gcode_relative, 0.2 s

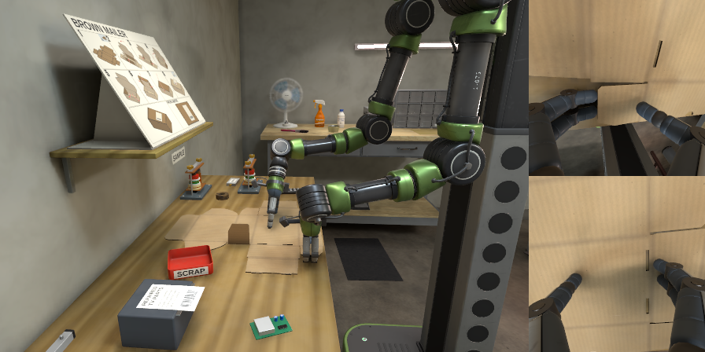R 527 -73 19, 13 -1 -99, -1 -100 1, 103, tips 0 -59 145, 12 58 147, -12 64 145. L 403 148 8, 0 -25 -97, 0 -97 25, 47, tips 0 33 129, 12 -32 131, -12 -32 131. Base. Camera 453 1033 498, 8 -96 -28, -100 -8 -1

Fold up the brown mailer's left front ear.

T1 G91 G1 X0.0 Y0.3 Z0.0 A0.0 B0.0 C0.0 S100.6
T2 G91 G1 X-0.1 Y-3.7 Z5.3 A0.0 B0.0 C0.0 S47.2
